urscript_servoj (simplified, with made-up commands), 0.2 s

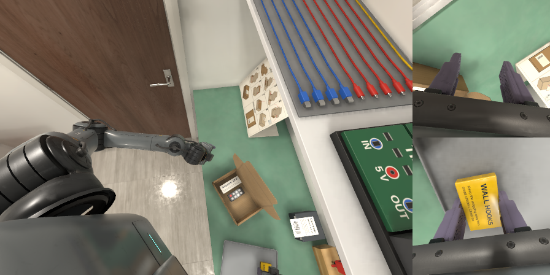R joints -27 17 7 92 -38 -60 -2, 219 -344 17, 0 0 -100, -62 78 0, 49. L joints -2 45 -41 113 -20 -63 0, 381 226 160, 43 3 -90, 87 26 42, 59. Torso joints 742. Base. Camera 199 43 970, 26 29 -92, 75 -67 0
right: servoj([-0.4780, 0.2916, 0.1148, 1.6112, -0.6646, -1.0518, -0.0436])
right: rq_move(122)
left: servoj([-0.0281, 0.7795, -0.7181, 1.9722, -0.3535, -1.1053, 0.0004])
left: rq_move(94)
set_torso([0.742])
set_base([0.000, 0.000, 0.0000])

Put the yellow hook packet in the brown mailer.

right: servoj([-0.4890, 0.2803, 0.1400, 1.6465, -0.7018, -1.0753, -0.0269])
right: rq_move(138)
set_base([0.000, 0.000, -0.0001])
